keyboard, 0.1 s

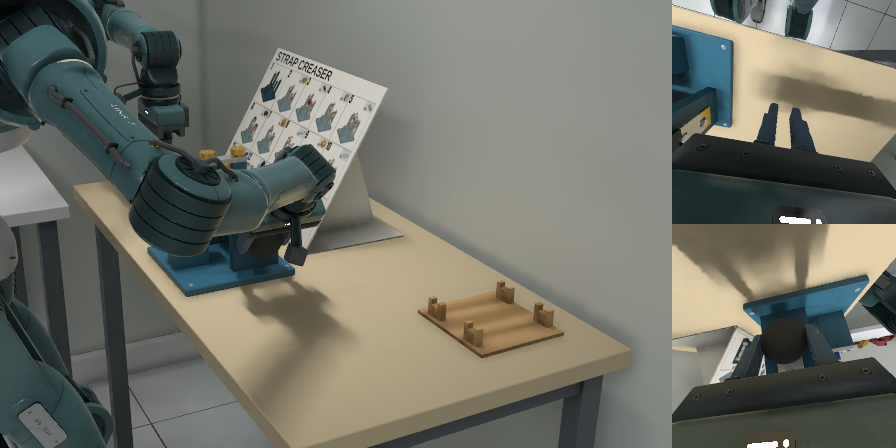R -103 506 1267, -33 71 63, -88 1 -47, 56. L -293 470 1497, -2 100 0, -47 -1 88, 18. Base. Camera 576, 0 35 94, 100 -1 0

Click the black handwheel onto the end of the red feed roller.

R> s1 x10
